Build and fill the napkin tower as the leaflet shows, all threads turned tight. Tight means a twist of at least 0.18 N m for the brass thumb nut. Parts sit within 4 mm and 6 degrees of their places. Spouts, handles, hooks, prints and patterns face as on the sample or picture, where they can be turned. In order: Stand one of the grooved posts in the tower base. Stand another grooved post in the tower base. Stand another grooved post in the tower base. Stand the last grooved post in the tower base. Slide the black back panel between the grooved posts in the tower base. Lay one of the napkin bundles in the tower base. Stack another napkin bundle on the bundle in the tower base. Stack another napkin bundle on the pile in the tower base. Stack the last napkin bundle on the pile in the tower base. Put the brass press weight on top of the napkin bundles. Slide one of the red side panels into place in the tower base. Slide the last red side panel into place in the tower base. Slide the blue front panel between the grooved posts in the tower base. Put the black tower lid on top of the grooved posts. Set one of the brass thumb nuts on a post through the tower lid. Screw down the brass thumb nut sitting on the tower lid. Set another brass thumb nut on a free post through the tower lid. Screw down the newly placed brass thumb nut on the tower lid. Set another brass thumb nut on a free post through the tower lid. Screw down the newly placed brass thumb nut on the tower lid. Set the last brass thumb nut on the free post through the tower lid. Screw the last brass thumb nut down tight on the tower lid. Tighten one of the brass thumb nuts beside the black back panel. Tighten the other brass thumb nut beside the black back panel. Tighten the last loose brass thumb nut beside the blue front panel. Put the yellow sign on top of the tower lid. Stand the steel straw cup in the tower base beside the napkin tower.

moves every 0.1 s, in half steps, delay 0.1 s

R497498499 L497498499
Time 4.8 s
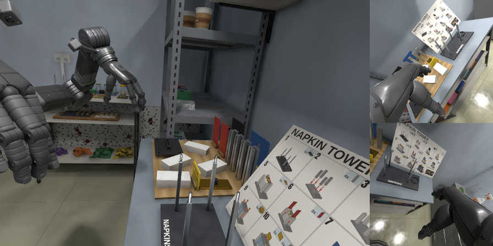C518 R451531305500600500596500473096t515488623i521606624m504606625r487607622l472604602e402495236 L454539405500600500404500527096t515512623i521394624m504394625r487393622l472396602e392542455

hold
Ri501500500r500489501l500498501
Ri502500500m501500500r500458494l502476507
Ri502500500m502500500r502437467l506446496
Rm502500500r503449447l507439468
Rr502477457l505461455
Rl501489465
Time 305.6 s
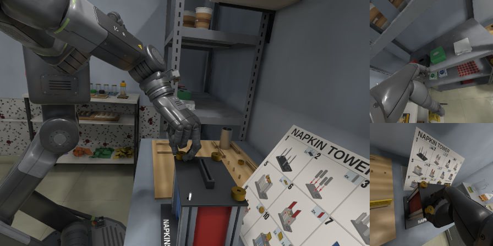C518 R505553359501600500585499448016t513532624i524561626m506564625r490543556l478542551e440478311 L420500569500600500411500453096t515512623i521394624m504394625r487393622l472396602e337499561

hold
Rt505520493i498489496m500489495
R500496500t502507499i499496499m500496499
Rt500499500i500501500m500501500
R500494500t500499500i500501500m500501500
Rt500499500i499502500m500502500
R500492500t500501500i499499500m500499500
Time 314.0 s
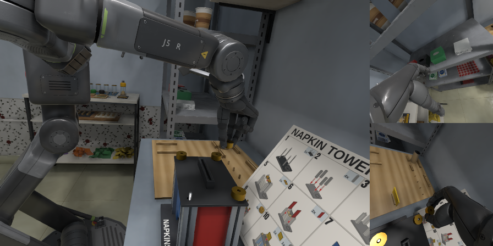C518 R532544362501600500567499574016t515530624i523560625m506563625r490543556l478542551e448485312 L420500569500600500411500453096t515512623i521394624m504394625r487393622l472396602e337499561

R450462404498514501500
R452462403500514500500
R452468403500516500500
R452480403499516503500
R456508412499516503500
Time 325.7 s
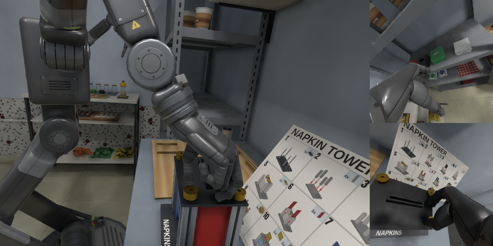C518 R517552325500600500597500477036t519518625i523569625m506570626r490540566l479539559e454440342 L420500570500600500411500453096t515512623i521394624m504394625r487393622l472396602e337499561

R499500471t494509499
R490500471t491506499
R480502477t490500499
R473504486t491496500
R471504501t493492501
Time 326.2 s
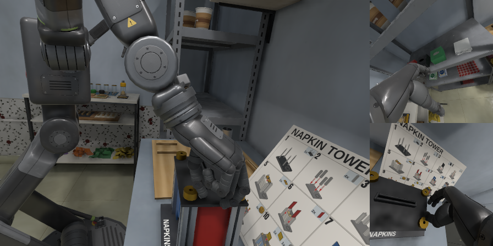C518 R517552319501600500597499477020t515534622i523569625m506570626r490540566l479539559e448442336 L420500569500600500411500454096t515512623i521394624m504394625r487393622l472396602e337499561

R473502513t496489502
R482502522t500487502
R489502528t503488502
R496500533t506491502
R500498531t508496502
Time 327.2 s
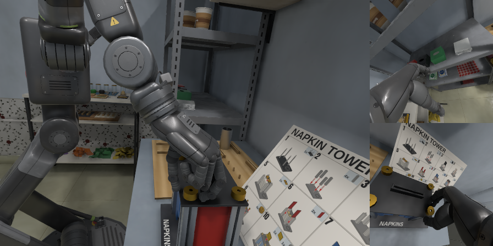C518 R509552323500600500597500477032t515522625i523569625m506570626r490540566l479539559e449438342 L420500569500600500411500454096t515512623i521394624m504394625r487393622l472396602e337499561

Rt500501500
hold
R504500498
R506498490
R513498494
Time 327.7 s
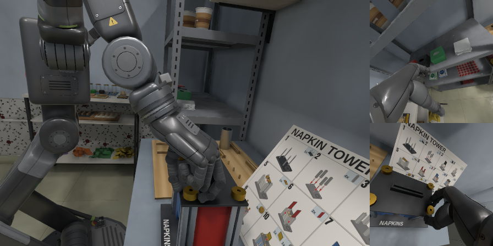C518 R510552323500600500597500477030t516524624i523569625m506570626r490540566l479539559e449438342 L420500570500600500411500453096t515512623i521394624m504394625r487393622l472396602e337499561

R521500512
R528502524
R533500522t500502500
R533498508
R530498492t500505499
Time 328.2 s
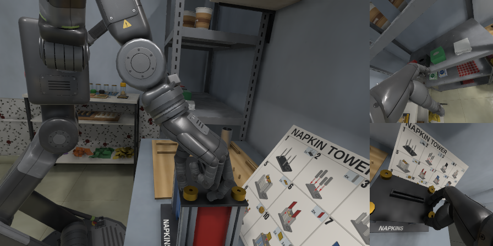C518 R515553326500600500597500477034t515520625i523569625m506570626r490540566l479539559e454439344 L420500570500600500411500454096t515512623i521394624m504394625r487393622l472396602e337499561

R523498480t499506499
R514500473
R504498471
R492500470t494501499
R481502476t493498500
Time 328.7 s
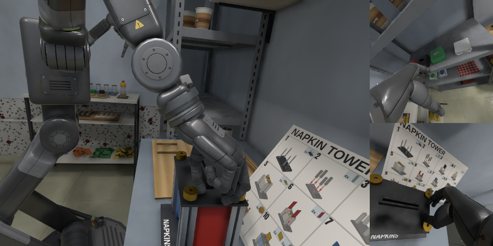C518 R519552321500600500597500477025t519529624i523569625m506570626r490540566l479539559e451442338 L420500570500600500411500453096t515512623i521394624m504394625r487393622l472396602e337499561

R474502484
R470502497t495492501
R470502511t497490502
R475502521t499489502
R485502528t502489502
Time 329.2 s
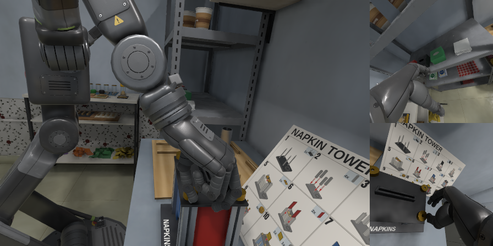C518 R513552319501600500597499477026t510528623i523569625m506570626r490540566l479539559e447440338 L420500569500600500411500454096t515512623i521394624m504394625r487393622l472396602e337499561

R497500530t504493501
R510500529t505497501e520492523
R518500522t504501500
R524500513t503504500
R528498502t501505500
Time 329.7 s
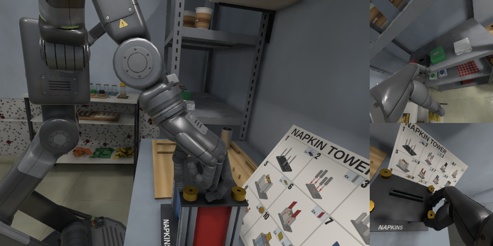C518 R514552325500600500597500477035t515519625i523569625m506570626r490540566l479539559e453439343 L420500570500600500411500453096t515512623i521394624m504394625r487393622l472396602e337499561

R528500493t500506499
R523500484t499506499
R516498474t498507499
R507498470t496506499
R494500470t493504499
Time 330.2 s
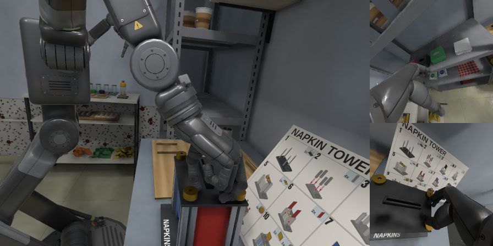C518 R519552323500600500597500477029t520526624i523569625m506570626r490540566l479539559e452442339 L420500570500600500411500453096t515512623i521394624m504394625r487393622l472396602e337499561

R480502474t492501500
R474502484t493497500
R470504497t495494501
R470502508t497491501
R476502519t500489502
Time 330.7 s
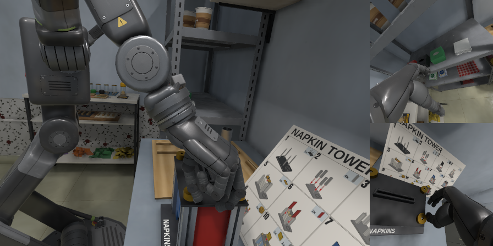C518 R515552318501600500597499477021t512533622i523569625m506570626r490540566l479539559e447442336 L420500569500600500411500454096t515512623i521394624m504394625r487393622l472396602e337499561

R485500528t502488502
R494500532t505491502
R501500533t507495501
R499500521t505501500
R487500502t502503500
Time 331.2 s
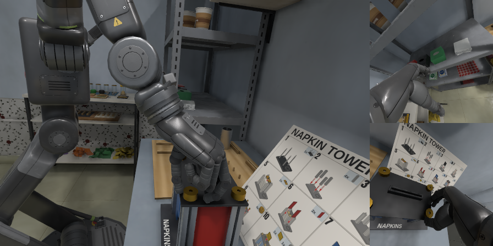C518 R512552325500600500597500478035t514520625i523569625m506570626r490540566l479539559e451438343 L420500570500600500411500453096t515512623i521394624m504394625r487393622l472396602e337499561

R483500488500494500500t500504500
R488500490500484500500t500503500
R497500495500474500500
R501500497500470500500
R501500497500470500500e391588402
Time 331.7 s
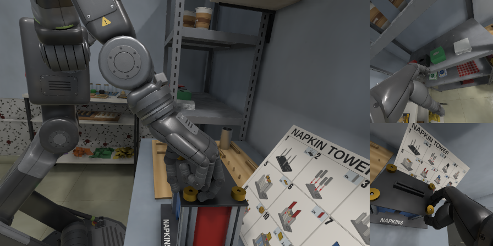C518 R509552323500600500600500490031t515524625i523569625m506570626r490540566l479539559e435445329 L420500569500600500411500454096t515512623i521394624m504394625r487393622l472396602e337499561

R502500499500468500500e405600416
R504498503501466502500
R504498504501464502500e450584453
R504498503500464500500
R504498503500464500500
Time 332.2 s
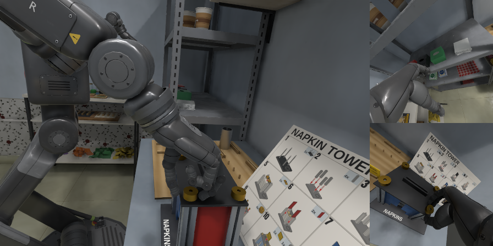C518 R509552323500600500598500520031t515524625i523569625m506570626r490540566l479539559e418468313 L420500569500600500411500454096t515512623i521394624m504394625r487393622l472396602e337499561

R503498501498462501500
R502500499498440501500
R502500499500414500500e522588476
R504500503502394499500
R504498503500388500500t500502500i501499500m500498500
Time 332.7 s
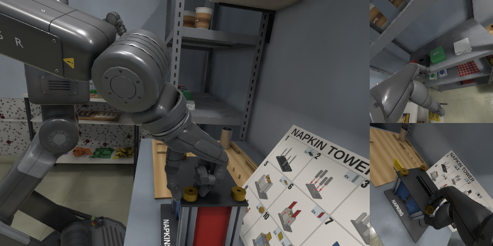C518 R509552323500600500574500568031t515524625i523569625m506570626r490540566l479539559e421488307 L420500569500600500411500454096t515512623i521394624m504394625r487393622l472396602e337499561

R504498503500398500500t500506500i501495500m500494500
R503498501498422501500i500495500
R500498500498454501500t500506500i500494500m500494500
Rt500500499i500494500m500494500
Ri500497500m500494500
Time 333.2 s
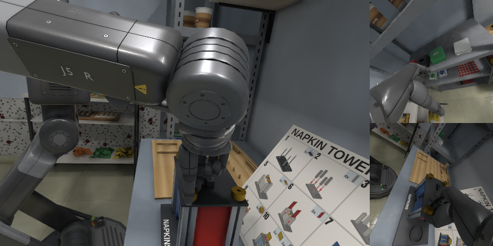C518 R510552323501600500515500599020t516528625i524564626m506563626r490540566l479539559e435494307 L420500569500600500411500454096t515512623i521394624m504394625r487393622l472396602e337499561

R499500503t500510498i499496499m500496498
R500500500498516501500t501522494i498492497m500493496r500500497l500501498
R500500500498540501500t503529490i498489495m500490494l501500497
R499500503500570500500t503526491r500500497l501501497
R499500503500594500500t504526490i498487495m499487494r500500497l501501498
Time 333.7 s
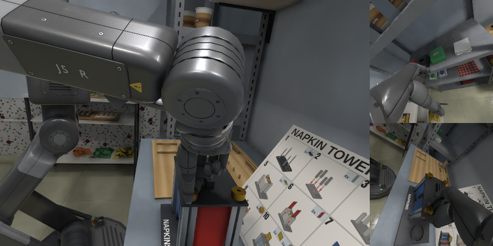C518 R510552323500600499532500595017t514530624i524562625m506562625r490540563l479539557e429492307 L420500569500600500411500454096t515512623i521394624m504394625r487393622l472396602e337499561

R499498503500606500500t505529489i497486495m499485493r500500497l501500498
R499498503500608500500t505528489r500500497l500500498
R499498503500594500500r500500497l500500498
R499498503500572500500i498485495l500500498
R501498502499556498500t507528489r500501497l500501498
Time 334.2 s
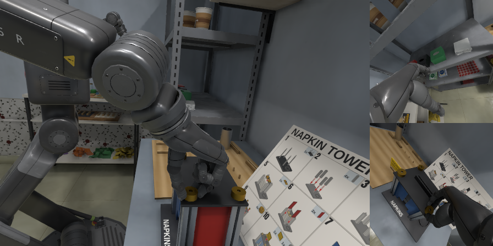C518 R509552323500600500590501543016t513531624i523562625m506563625r490540560l479540554e417479309 L420500569500600500411500453096t515512623i521394624m504394625r487393622l472396602e337499561

R500498500499552498500e525410537
R500498500500550500500t510528489i497486495l500501499e540408545
R501498502500542500500r499501499l500501499e550416547
R501498502500532500500e545434542
R499500503502528499500
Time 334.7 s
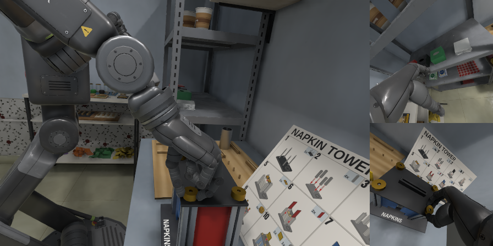C518 R510552323500600499600500497016t511531624i525562625m507563626r490542557l478541551e426454321 L420500569500600500411500453096t515512623i521394624m504394625r487393622l472396602e337499561

R499500503500528500500t512528489m498483492r500502499
R499498503500528500500
R499498503500528500500
R501498502501528502500
R501498502499532503500t514527489i497485494
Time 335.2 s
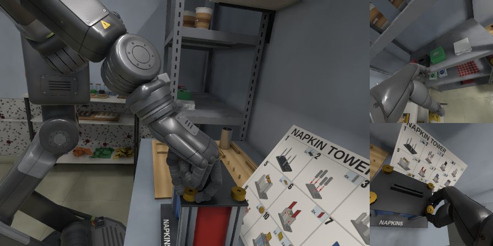C518 R509552323501600500597499475015t511532624i525562625m505563626r490543556l478542551e423459318 L420500569500600500411500454096t515512623i521394624m504394625r487393622l472396602e337499561

R501500502499560503500
R501500502500590500500
R501498502500608500500t515528489
R500498500498612501500t510526489i496487495m500481491
R497498499498598501500
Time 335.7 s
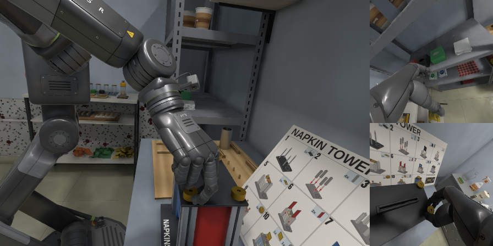C518 R510552324501600501561500421014t518533624i525559624m504565626r490543556l478542551e433468313 L420500569500600500412500453096t515512623i521394624m504394625r487393622l472396602e337499561

R493498499499574503500t500519492m501479490
R487498502499544503500t492509496i499493497m501484493
hold
Rt493508497
Rt492508497i498491497m500485494
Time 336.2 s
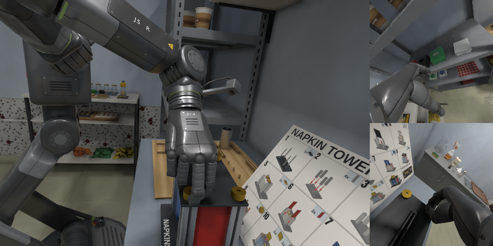C518 R512553322502600500521499402000t526550618i523556623m505562625r490543556l478542551e441473313 L421500569500600500411500454096t515512623i521394624m504394625r487393622l472396602e337499561

hold
Rt495505498i499491497m500486495r500500501
R488500508t493493503i500498499m500494497r500500503l500500502
Rt491479506i501507500m500504499r500496506l501497504
Rt490473507i500511501m501508500r500497508l501498507
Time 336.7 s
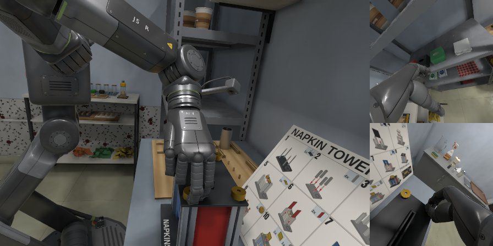C518 R511552322502600499520499402000t528551618i523558625m506561626r490543557l478542552e441473313 L421500569500600500411500454096t515512623i521394624m504394625r487393622l472396602e337499561

R491500509502498504500t489469507m501508500
Rt483467506r500500504l500500504
Rt481466505m500501500r500500502
Rt490488501
Rt501504500
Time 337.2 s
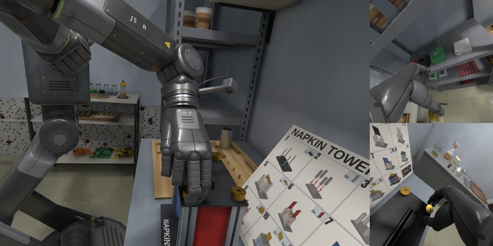C518 R509552323501600500521500402040t511515624i523569626m507570625r490540566l479539559e441473313 L420500570500600500411500454096t515512623i521394624m504394625r487393622l472396602e337499561

Rt504510500
Rt504509500
R503500501
R503500501
hold
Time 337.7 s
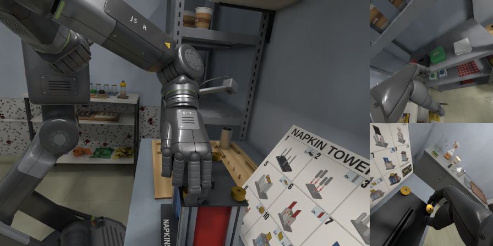C518 R510552323500600500521500402030t514524625i523569626m507569625r490540566l479539559e441473313 L420500569500600500411500453096t515512623i521394624m504394625r487393622l472396602e337499561

hold
hold
R505500502500496500500
R505500502500478500500
R503498501500452500500
R500496500500424500500
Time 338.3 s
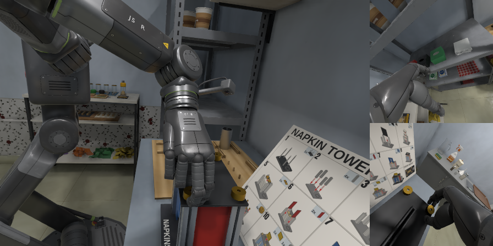C518 R510553323500600500537500407030t515524625i523569626m507569625r490540566l479539559e438471313 L420500569500600500411500453096t515512623i521394624m504394625r487393622l472396602e337499561

R500498500500402500500
R499498503500392500500
R499498503500394500500
R502498499499420498500
R504498498499452498500
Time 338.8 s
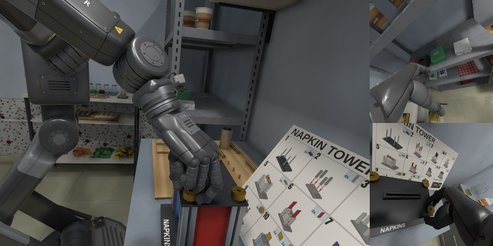C518 R510553323500600500594500465030t515524625i523569626m507569625r490540566l479539559e424461316 L420500569500600500411500454096t515512623i521394624m504394625r487393622l472396602e337499561

R504498500500470500500
R503500501500474500500
R501500502502474499500
R500498500500474500500e522468522
R502498499500476500500
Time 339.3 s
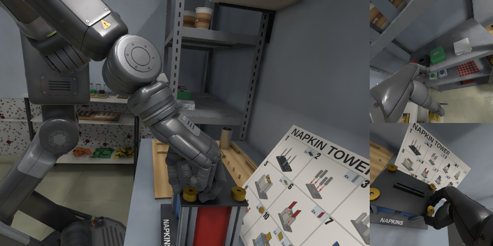C518 R510553323500600500600500490030t515524625i523569626m507569625r490540566l479539559e427453321 L420500569500600500411500454096t515512623i521394624m504394625r487393622l472396602e337499561

R504498498500476500500
R504500498500468500500
R501500502500456500500
R501500502500448500500
R502500504500444500500
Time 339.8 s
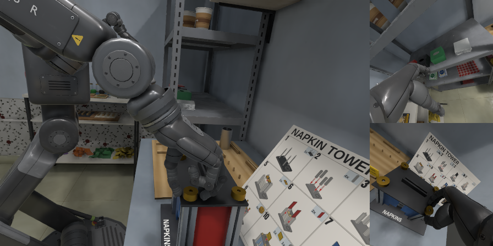C518 R510552323500600500599500517030t515524625i523569626m507569625r490540566l479539559e419466314 L420500569500600500411500454096t515512623i521394624m504394625r487393622l472396602e337499561

R504500503498436501500
R504500503498416501500
R503498501498400501500
R503498501500392500500
R502500499500396500500t500505500i500495500m500495500
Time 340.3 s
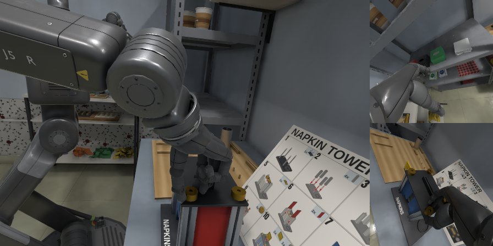C518 R510552323500600500564500577030t515524625i523569626m507569625r490540566l479539559e420490307 L420500569500600500411500453096t515512623i521394624m504394625r487393622l472396602e337499561

R503500501500414500500i500494500
R501500502498440501500t500505500i500494500m500494500
R499498503498470501500t500500499i500494500m500494500
Ri500494500m500494500
Ri500499500m500494500
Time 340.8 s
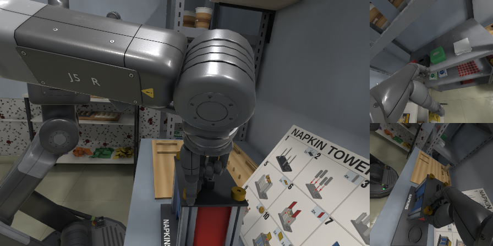C518 R510552323501600500514499599020t515526624i524562626m507561626r490540566l479539559e436496307 L420500569500600500411500454096t515512623i521394624m504394625r487393622l472396602e337499561

R500500500498512501500t500503500i500496499m500498499
R500500500498536501500t501514497i499491497m499495497r500500498l500500499
R500500500500564500500t503524493i498487495m499491495r500500497l500500497
R500500500500592500500t504529490i497485494m499487494l501500497
R500498500500608500500t507527490r500500497
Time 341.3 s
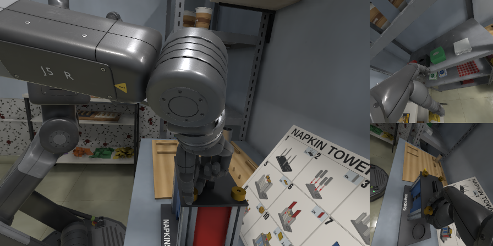C518 R510553323500600500544500590016t511529624i524559625m506559625r490540564l478539557e429495307 L420500569500600500411500454096t515512623i521394624m504394625r487393622l472396602e337499561

R500498500500608500500m499486493r500500497l501501498e430430512
R500498500500598500500t515525491m499484492l500500498
R501496502499576498500t519524492i497487495r500500497l500500498
R501496502499554498500t521523492l500500498
R500496500499540498500t522524492m499484492r500501497l500501498
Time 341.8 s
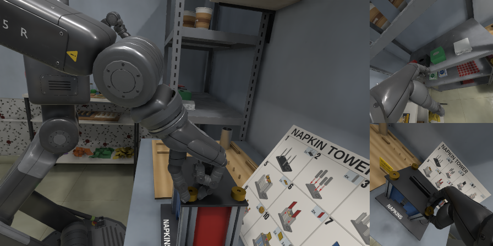C518 R510553323500600500595500531012t504531622i525557625m506561625r490540560l479540554e416478310 L420500569500600500411500453096t515512623i521394624m504394625r487393622l472396602e337499561

R502496499499536498500
R504498498500534500500
R503498496500534500500t518526490m499481491r500501499l500501498e541422538
R503496496500536500500e547420546
R502498499500536500500t519527489r499501499e538442537
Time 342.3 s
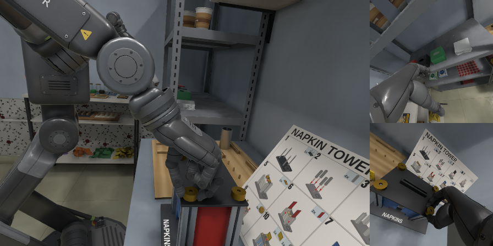C518 R510553324500600500600500502014t508530623i525557625m505562626r490541557l478541552e422461316 L420500570500600500411500453096t515512623i521394624m504394625r487393622l472396602e337499561

R502498499500536500500
R500498496498540501500t509524490i497491496m501481490r499501499
R496498493498542501500t492513495i498490496m502483492
R493498495498540501500t492510497m501484493r500501499
R491498495498540501500
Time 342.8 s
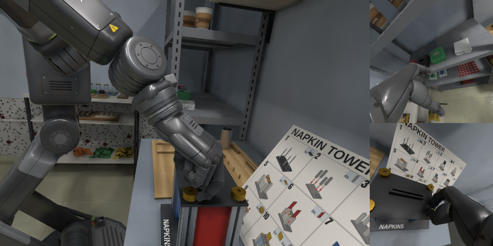C518 R511553324501600501595499468000t526547618i523553624m506560626r490542556l478541551e424461316 L421500569500600500412500453096t515512623i521394624m504394625r487393622l472396602e337499561

R492498497499544503500t493510497i498488496m499483493
R493500495499554503500t493510496m500481492
R491500495499564503500i497487495
R491502495499570503500t494512495i496486494m498479490
R489502496499572503500i496485494m497479490
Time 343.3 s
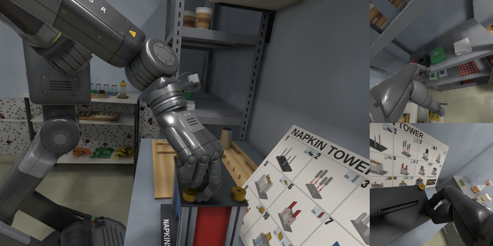C518 R512552324501600501574499432000t524548619i524555625m508561628r490543556l478541551e427465314 L421500570500600500411500453096t515512623i521394624m504394625r487393622l472396602e337499561

R487502497499568503500i497484493m495479490
R487502500499562503500i497483493
R486502503500556504500t495512494m498479490
R485504505500546504500
R484504508501528506500
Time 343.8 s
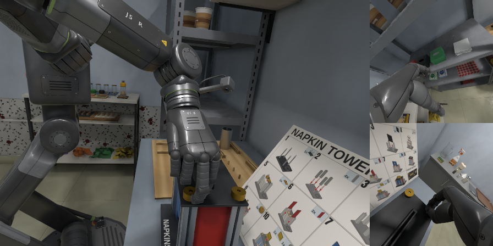C518 R512552322503600500525499403000t523548619i521555626m506560628r490543556l478541551e440473313 L421500569500600500411500454096t515512623i521394624m504394625r487393622l472396602e337499561

hold
hold
Rt496512494m499480490
R485504510500500504500t495507496i499486494m500483491r500500501l500500501
Rt493493502i501499498m501495496r500499504l501498503
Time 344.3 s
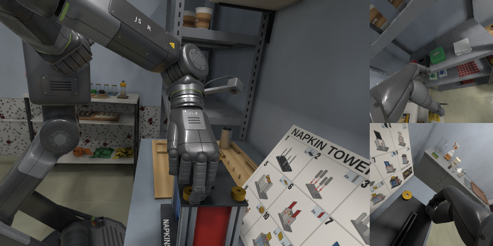C518 R512552322502600499521499402000t525549619i521555626m502560628r490543556l478541551e441474313 L421500569500600500411500454096t515512623i521394624m504394625r487393622l472396602e337499561

Rt491479505i503512501m504506498r500498508l501498505
Rt490476505i501508499m501510498r500499505l501498507
Rt488472507i501510500m501508498
Rt487472505r500500502
Rt492486502m500500499l500500502
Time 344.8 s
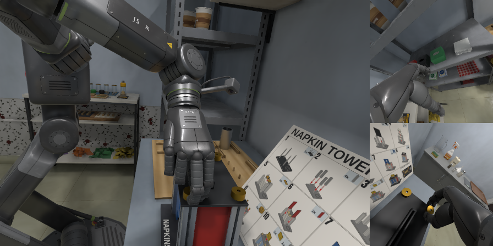C518 R510552324501600500521500402027t517526624i523566625m507570625r490541563l479539558e441474313 L420500570500600500411500453096t515512623i521394624m504394625r487393622l472396602e337499561

Rt499500500i500502500m500499500r500500502
Rt502505500r500500502
Rt503506500
R498498501r500499501
R496498502500496500500
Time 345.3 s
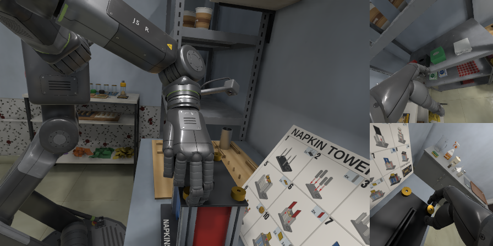C518 R510553323500600500521500402031t515523625i524570626m507570625r490541566l479539560e442474313 L420500569500600500411500454096t515512623i521394624m504394625r487393622l472396602e337499561

R498498501500476500500
R500500500500452500500t500500499
R500498500500430500500
R501498502500416500500
R501498502500410500500
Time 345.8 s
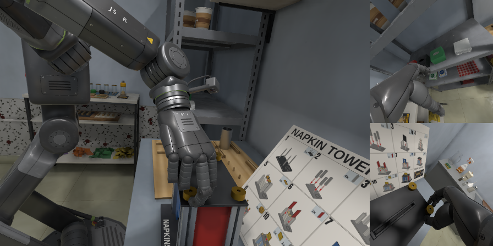C518 R510553323500600500556500417030t515524624i524570626m507569625r490540566l479539560e434469313 L420500569500600500411500454096t515512623i521394624m504394625r487393622l472396602e337499561

R501498502500408500500
R502500499500414500500
R500500500501418502500
R501500502502434499500
R505496497498456496500e522458527
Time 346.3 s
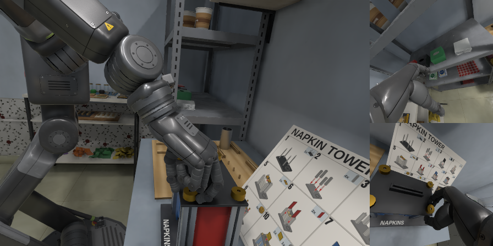C518 R509553323499600500599501483030t515524624i524570626m507570625r490540566l479539560e426455320 L420500569500600500411500453096t515512623i521394624m504394625r487393622l472396602e337499561

R505496497499468498500e480520487
R502498499500470500500e452564461
R501500502502470499500
R501500502500470500500
R504500503498468501500t500502500i500496500m500497500
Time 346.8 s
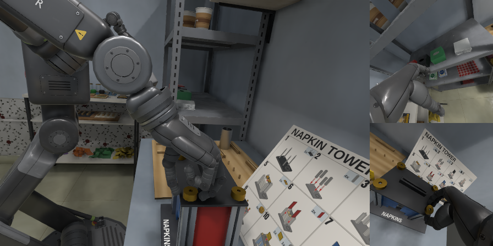C518 R509552323501600500600499510030t515524624i524570626m507570625r490540566l479539560e418466314 L420500569500600500411500454096t515512623i521394624m504394625r487393622l472396602e337499561

R504500503499458503500t500504500i500494500m500495500
R504500503500452500500
R502498504500466500500t500503500i500494499m500495500
Rt500503500i500494499m500495500
Rt500498500i500497500m500501500
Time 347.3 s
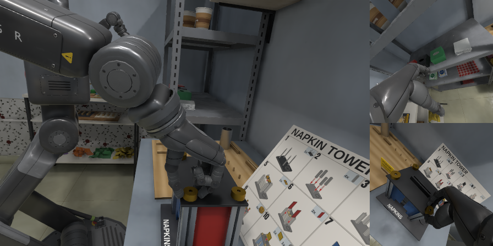C518 R510552323500600500593500538020t515528624i524562625m507564626r490540566l479539560e415481309 L420500569500600500411500453096t515512623i521394624m504394625r487393622l472396602e337499561

R501500502500508500500t500509498i499495499m499495498r500500499l500500499
R500500500500532500500t502520494i498491497m499490496r500500497l501500497
R500498500500552500500t502519494
R500498500498552501500t503517495r500500497l501501497
R502498499500544500500t505518494i498489496m500489495r500500497l501501497
